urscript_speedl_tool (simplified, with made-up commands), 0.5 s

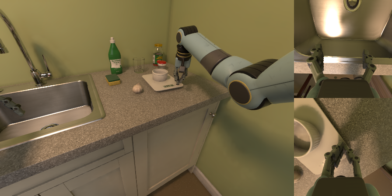R 174 267 599, 6 97 25, 98 0 -21, 0. L -467 258 277, 0 100 0, 88 0 47, 104. Camera 1208, 0 53 85, 100 0 0

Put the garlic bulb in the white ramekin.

right: speedl(in_tool([0.021, -0.001, -0.084, 0.00, 0.00, 0.00]), a=5)
right: rq_move(255)
left: speedl(in_tool([0.000, 0.000, 0.000, 0.00, 0.00, 0.00]), a=5)
left: rq_move(0)
